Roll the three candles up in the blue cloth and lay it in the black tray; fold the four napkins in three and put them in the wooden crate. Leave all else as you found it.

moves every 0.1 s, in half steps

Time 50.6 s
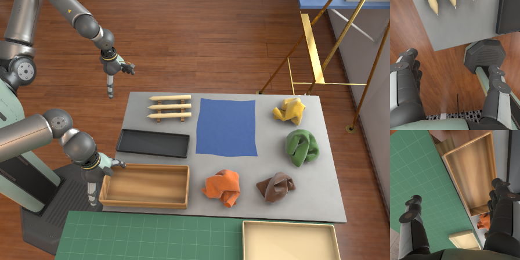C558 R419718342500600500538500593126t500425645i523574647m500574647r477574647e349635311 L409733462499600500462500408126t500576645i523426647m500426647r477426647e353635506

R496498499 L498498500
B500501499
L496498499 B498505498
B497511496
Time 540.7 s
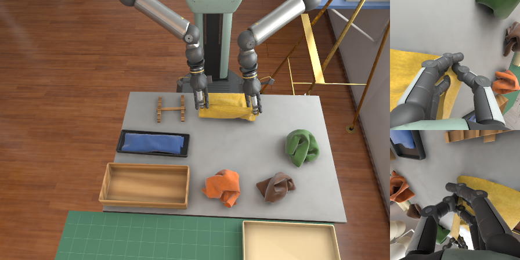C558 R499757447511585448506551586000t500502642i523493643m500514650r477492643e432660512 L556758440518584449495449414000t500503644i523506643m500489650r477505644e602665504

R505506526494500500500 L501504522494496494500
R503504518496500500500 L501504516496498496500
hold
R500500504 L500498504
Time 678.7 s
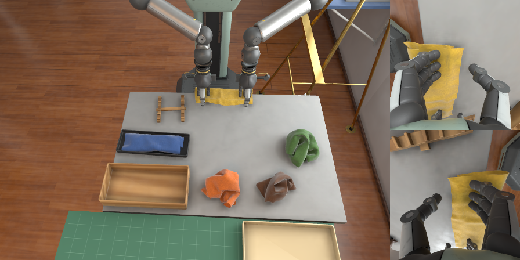C558 R500767466499598479506521598052t500465645i523534647m500534646r477534646e442664511 L549767464499598479494479402053t500536645i523465646m500466646r477465646e611670510

R500498502 L500498502
R500492502498500500500 L498494502498500500500
R500486502496500500500i500502500m500499500r500499500 L498486504496500500500i500501500m500501500r500500501
R500478502492502500500i500499500 L496476504494500500500r500501500
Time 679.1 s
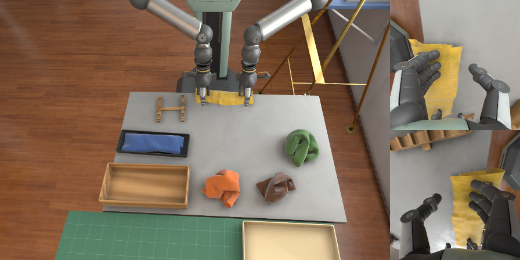C558 R500765466498597478506522597052t500465645i523537647m500534646r477534646e442663512 L549766464499597477494477403052t500536645i523464647m500466646r477464647e611669510

R500474508490502499500t500502499i500499499r500499500 L497474510492502500500t500499500i500501500m500500501r500501499
R501476518488500499500t500501500i500497500 L497476520488502501500t500495499i500502500m500502500r500503499
R500484532484498499500i500497500m500499500r500499500 L500482532484502503500t500499500m500501500
R503490546478498499500t500503500i500498500m500498500r500498500 L503490544480500505500t500498500m500502500
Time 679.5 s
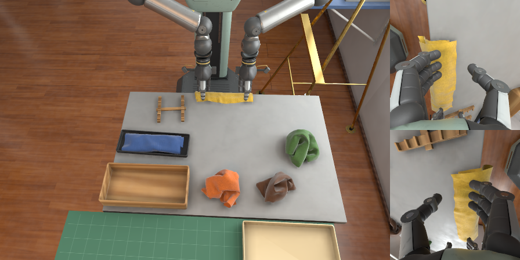C558 R501761470499595467506533594050t500466645i523534647m500533647r477533647e439659513 L549761469497595468494468406049t500534645i523466647m500467647r477467647e615667513

R503494554476498497500t500501500m500499500r500499500 L503494554478500505500t500495499i500504499m500504499r500503499
R501494554476498497500i500498500m500499500r500499500 L501496556476502505500t500500501i500502500m500501500r500501500
R501498550478498497500m500499500r500499500e512490501 L501500552476502505500t500499500i500501500
R501506546476500499500 L503506546478502505500t500502500
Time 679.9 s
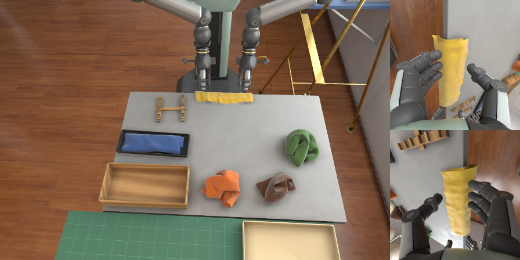C558 R502760481502587451505549587048t500467645i523532647m500532647r477532647e439657514 L549761480493587452495451413046t500532645i523468646m500468647r477468646e621668516

R500518536476500499500 L502516536476502503500t500501500e500516496
R500528526476498499500 L502528526474502504500e491526488
R499534516476498499500 L499534516476502503500
R500534506478498499500 L500534508480502501500
